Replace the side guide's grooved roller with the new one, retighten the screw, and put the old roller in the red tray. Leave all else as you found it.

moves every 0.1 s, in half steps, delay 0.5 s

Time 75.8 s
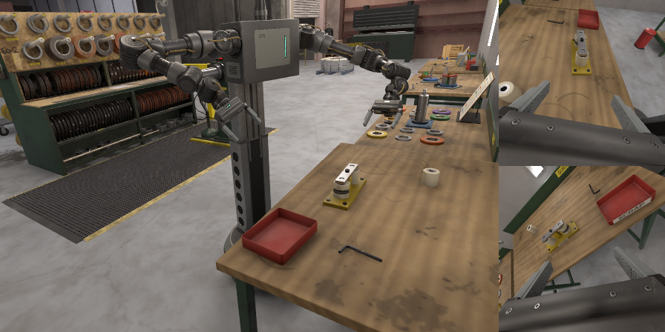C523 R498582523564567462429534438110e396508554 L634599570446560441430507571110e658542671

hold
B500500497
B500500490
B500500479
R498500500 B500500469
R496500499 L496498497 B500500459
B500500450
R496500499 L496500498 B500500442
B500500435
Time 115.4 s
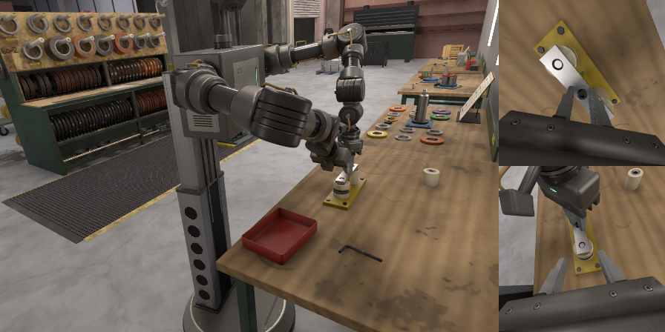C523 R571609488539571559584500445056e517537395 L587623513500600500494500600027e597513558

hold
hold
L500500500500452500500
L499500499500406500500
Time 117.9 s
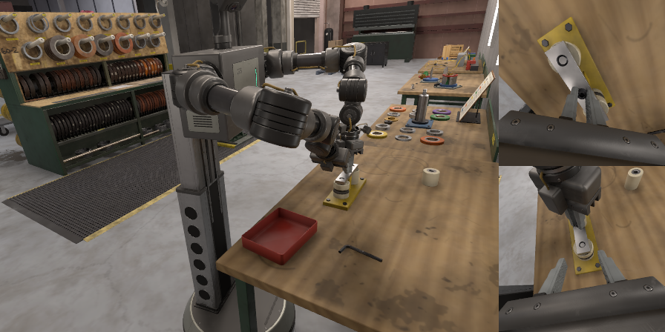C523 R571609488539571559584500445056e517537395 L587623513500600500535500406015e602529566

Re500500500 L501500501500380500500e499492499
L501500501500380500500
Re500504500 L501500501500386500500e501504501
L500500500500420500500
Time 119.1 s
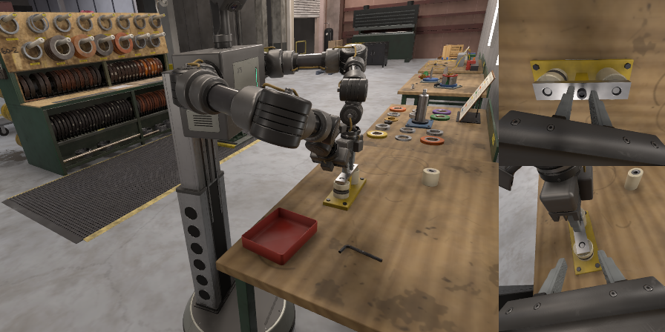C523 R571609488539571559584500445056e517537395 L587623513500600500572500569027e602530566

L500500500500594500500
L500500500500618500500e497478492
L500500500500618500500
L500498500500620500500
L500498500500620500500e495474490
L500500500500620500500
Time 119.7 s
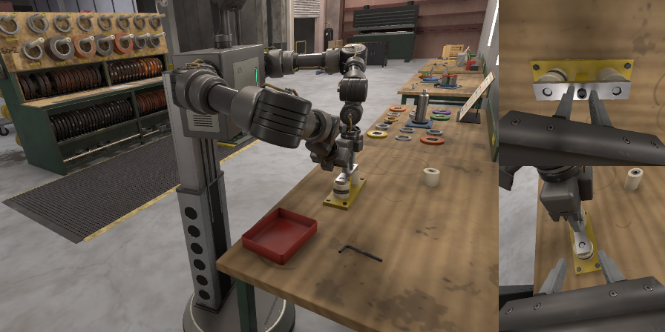C523 R571609488539571559584500445056e517537395 L587623513500600500578500562027e602529566

L499500501500620500500
L499500501500620500500e494476489
L500500500500620500500
L500500500500620500500
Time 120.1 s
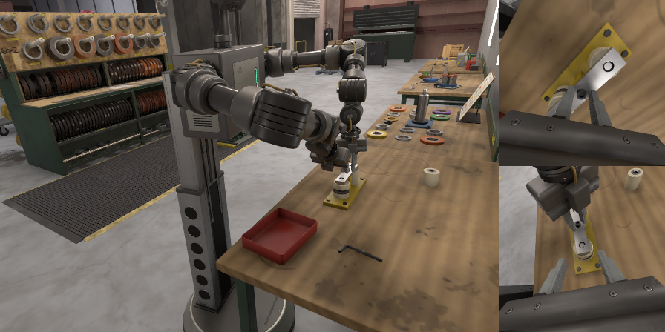C523 R571609488539571559584500445056e517537395 L587623513500600500599500485027e601526565

L500500500500620500500e492476488
L500500500500620500500
L500498500500620500500
L499500501500620500500
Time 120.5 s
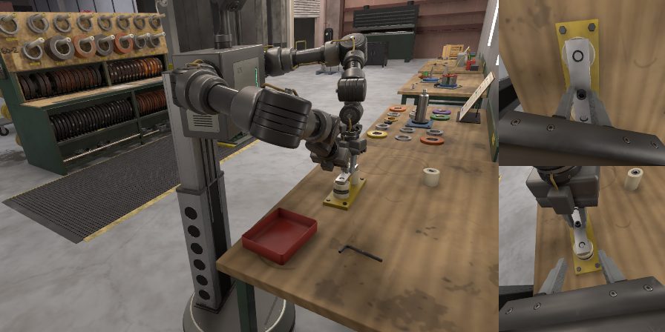C523 R571609488539571559584500445056e517537395 L587623513500600500555500416027e600521563

L500500500500620500500e499494499
L500500500500620500500
L500500500499620501500e499498499
L500500500500620500500e500498500
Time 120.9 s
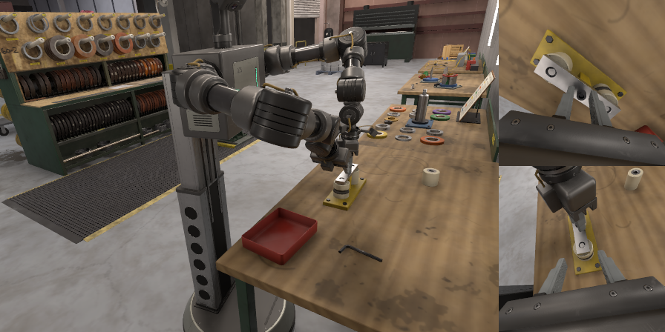C523 R571609488539571559584500445056e517537395 L587623513500600500475500403027e599516560

L500500500500620500500
L500500500500620500500e500500500
L500500500500618500500
L500500500500620500500e505510507
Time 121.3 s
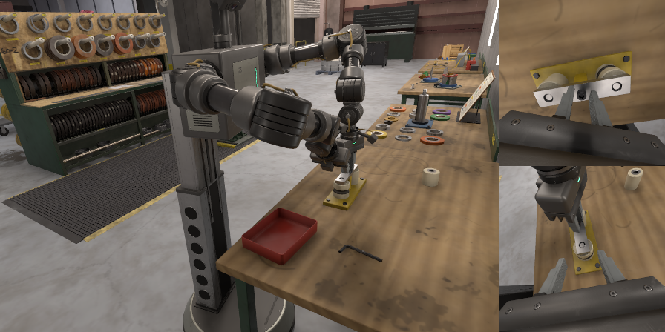C523 R571609488539571559584500445056e517537395 L587623513500600500416501445027e598514559

L500498500500620500500
L499500501501620501500
L500500500500614500500
L500500500500582500500
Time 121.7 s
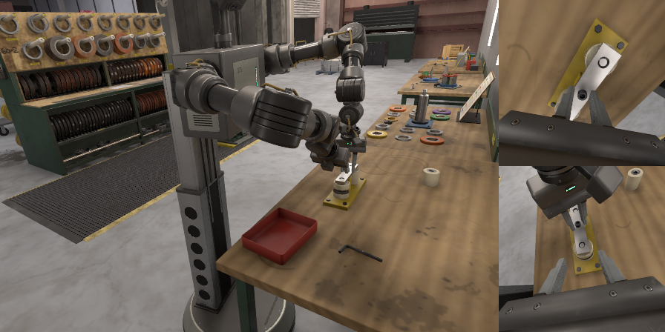C523 R571609488539571559584500445056e517537395 L587623513500600500406500534027e597513558

L499500501500546500473
L499500501500520500500
L501500501500508500500
hold
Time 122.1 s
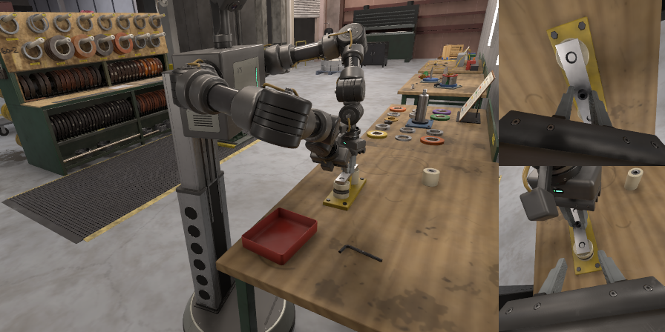C523 R571609488539571559584500445056e517537395 L587623513500600500453500588027e597513558

hold
hold
hold
L500500500500454500500
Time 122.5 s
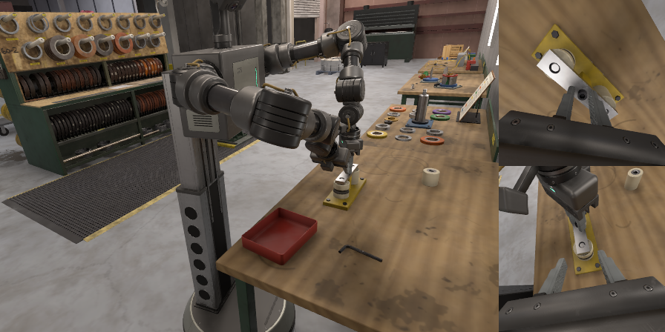C523 R571609488539571559584500445056e517537395 L587623513500600500502500600019e596511557

L500498500500406500500
L500498500500380500500
L501498499500380500500
L501498499500380500500e506518508
L501498499500380500500
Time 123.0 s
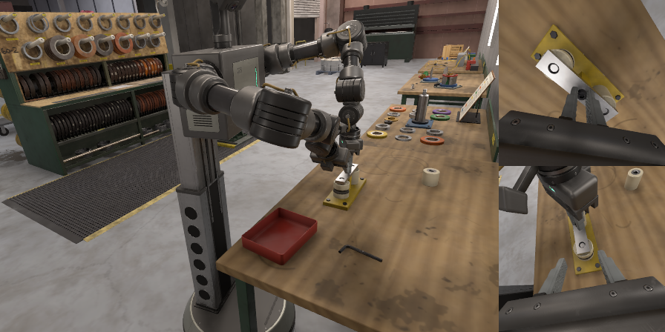C523 R571609488539571559584500445056e517537395 L587623513500600500503500600016e596511557

L501498499500380500500
L501498499500380500500
L501498499500380500500
L501498499500380500500
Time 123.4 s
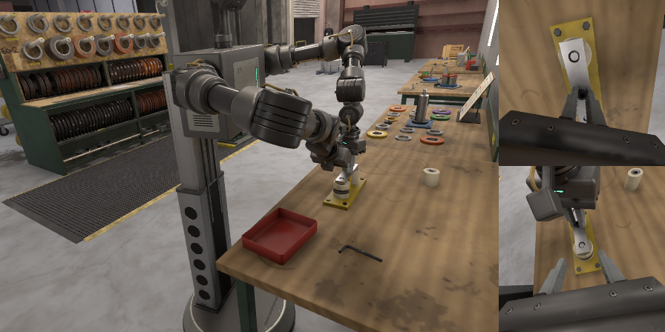C523 R571609488539571559584500445056e517537395 L587623513500600500445500584016e598515560

L501498499500380500500e503518506
L501498499500380500500
L501498499500380500500
L501498499500378500500
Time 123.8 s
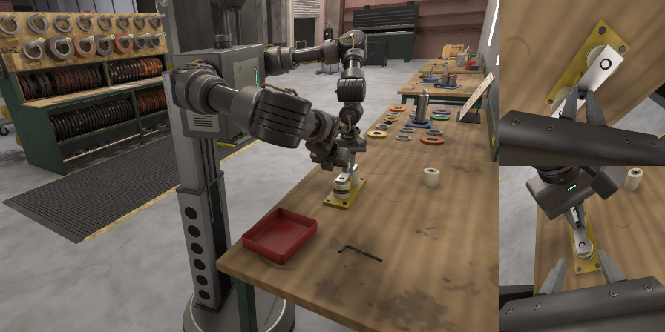C523 R571609488539571559584500445056e517537395 L587623513500600500400500505016e600520562

L501498499500380500500
Re500498500 L501498499501380499500e502516504
L501498499501380499500e500500497
L501498499500380500500e500494500
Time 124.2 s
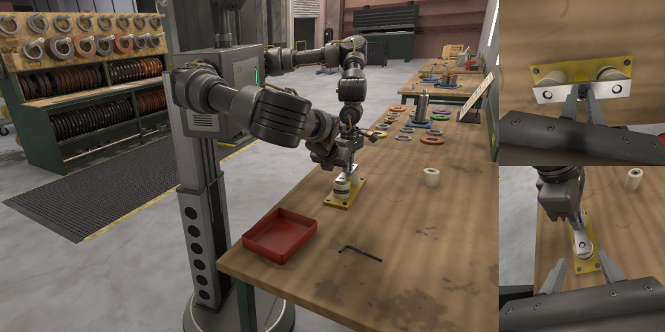C523 R571608488539571559584500445056e517537395 L587623513500600500429500430016e601524564

L501498499500380500500
L501498499501380499500e500500497
L501498499500382500500e500490497
L501498499500380500500
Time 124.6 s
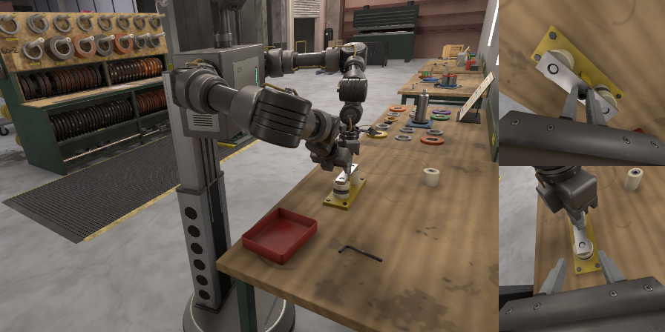C523 R571609488539571559584500445056e517537395 L587623513500600500504500400016e602529566

Re500502500 L501498499500380500500e500500500
L501498499500380500500e500498500
L500498500500380500500
L500498500500386500500e502508504
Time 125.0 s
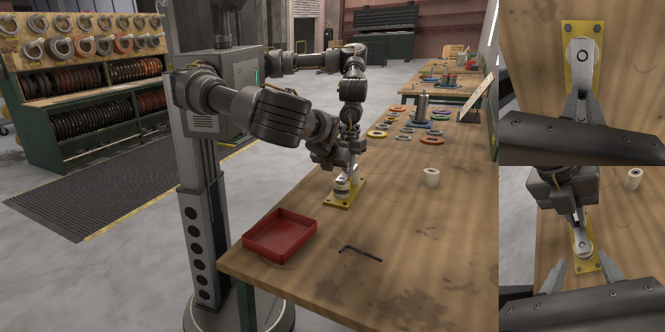C523 R571609488539571559584500445056e517537395 L587623513500600500571500429016e602529566

L500498500500418500500
L500500500500456500512
L501500499500480500500
hold
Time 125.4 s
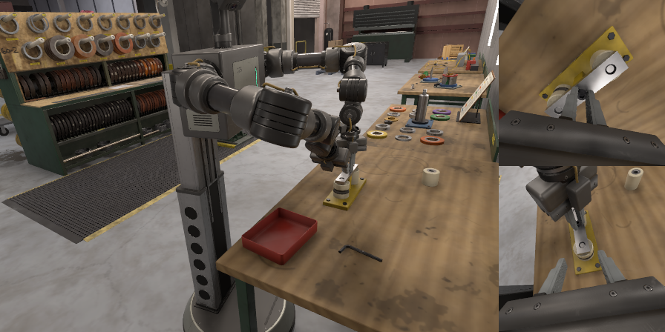C523 R571609488539571559584500445056e517537395 L587623513500600500599500514016e602529566

L500500500500498500500
hold
hold
hold
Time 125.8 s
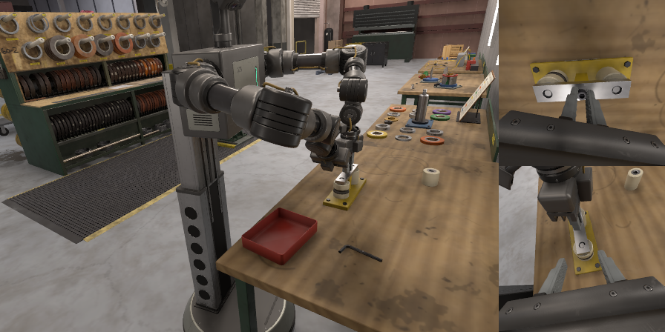C523 R571609488539571559584500445056e517537395 L587623513500600500576500565016e602530566

hold
L500500500500546500500
L500500500500592500500
L499500501500618500500e495478490
L499498501500620500500
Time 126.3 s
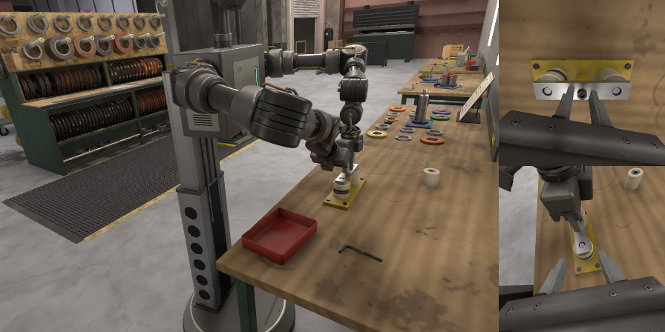C523 R571609488539571559584500445056e517537395 L587623513500600500572500569028e602531566

L500498500500620500500
L499500499500620500500
L499500499500620500500e494474486
L500500500500620500500
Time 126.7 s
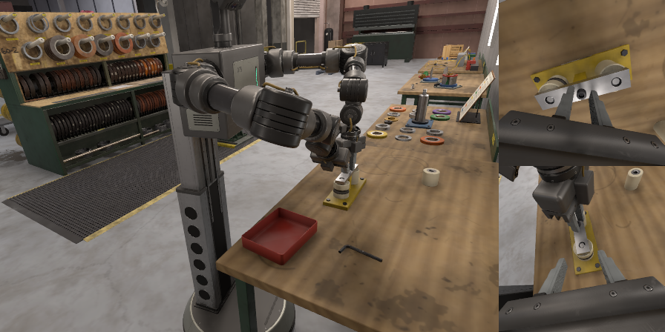C523 R571609488539571559584500445056e517537395 L587623513500600500593500536028e602530566

L501500501500620500500
L499500501500618500500
L499500501500620500500e492474488
L500500500500620500500
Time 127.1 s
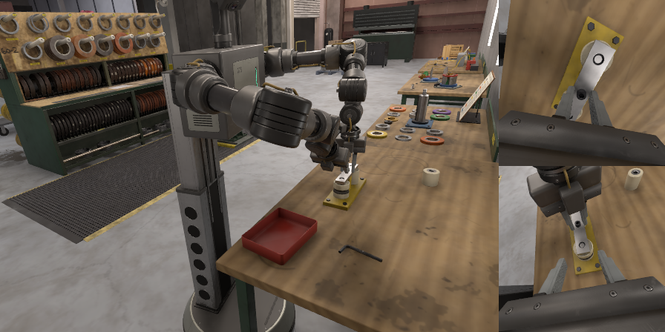C523 R571609488539571559584500445056e517537395 L587623513500600500593500464028e601525565

L500498500500622500500
L500498500500620500500
L500500500500620500500e491474486
L500500500500620500500
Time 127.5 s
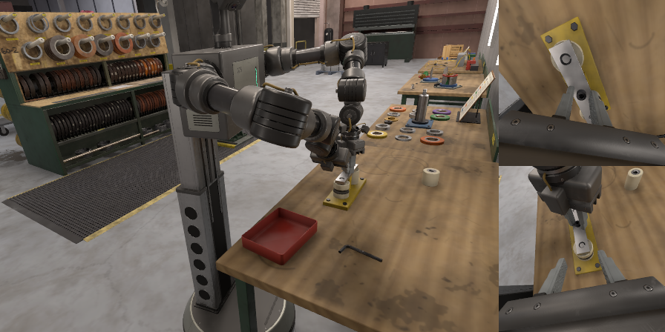C523 R571609488539571559584500445056e517537395 L587623513500600500527500404028e600521563

L500500500500620500500e499490499
L500500500500620500500
L500500500500620500500e503504506
L500500500500620500500
